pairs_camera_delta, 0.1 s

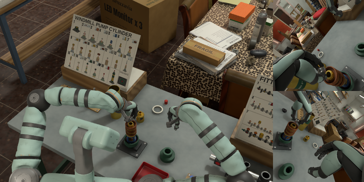R 152 133 1267, 1 72 69, -26 -67 70, 33, tips 13 17 104, 20 62 106, 5 62 105. L -24 116 1341, 1 72 69, -61 55 -57, 16, tips 13 -25 105, 20 -54 105, 5 -54 105. Base. Camera 1214, -1 -72 -69

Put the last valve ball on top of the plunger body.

R: position x=+0 y=+0 z=+0 grip=+1 thumb thumb_x=+0 thumb_y=+0 thumb_z=+0 | L: position x=-1 y=+6 z=+6 rotation rx=+0.1 ry=+0.2 rz=-0.1 grip=-15 thumb thumb_x=+0 thumb_y=-7 thumb_z=-2 index index_x=-1 index_y=+3 index_z=-1 middle middle_x=+0 middle_y=+3 middle_z=-2 | base forward=+0 left=+0 turn_left=+0.0
